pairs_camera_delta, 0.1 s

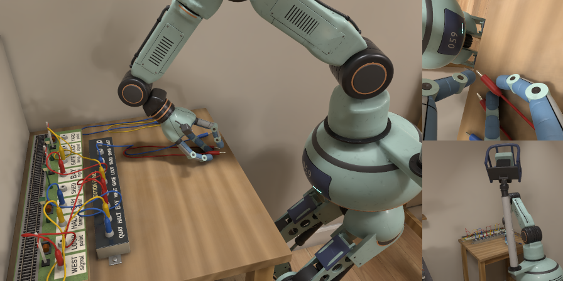R -4 28 1033, 70 62 36, -71 56 42, 25, tips 0 -34 146, 14 6 148, -12 6 147. Base. Camera 612, 0 -83 -55

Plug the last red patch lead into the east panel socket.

position x=+0 y=+0 z=+0 rotation rx=-0.1 ry=+0.0 rz=+0.1 grip=-1 thumb thumb_x=+0 thumb_y=+0 thumb_z=+0 index index_x=-1 index_y=+0 index_z=+0 middle middle_x=+0 middle_y=+1 middle_z=+0
